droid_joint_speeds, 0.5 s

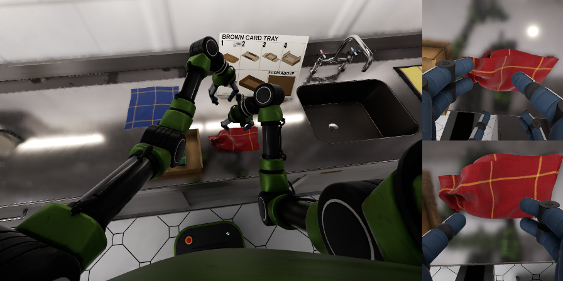R joints 4 8 117 44 -111 104, 513 -177 143, 18 0 -98, 1 -100 0, 57, tips 0 -38 146, 12 36 147, -12 37 147. L joints -27 48 58 38 -90 124, 635 -141 182, -10 0 -99, 0 -100 0, 40, tips 0 29 146, 12 -28 147, -12 -28 147. Torso joints 725. Base. Camera 100 -11 813, 48 -7 -88, -15 -99 0

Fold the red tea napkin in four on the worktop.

[0.02, -0.01, -0.13, 0.03, -0.01, 0.00, 0.54, 0.000, 0.000, 0.000, 0.000, 0.000, 0.000, 0.000, 0.000, 0.000, -0.02, 0.00, -0.07, 0.00, 0.06, -0.03, 0.68, 0.000, 0.000, 0.000, 0.000, 0.000, 0.000, 0.000, 0.000, 0.000, 0.000, 0.000, 0.000, 0.000]
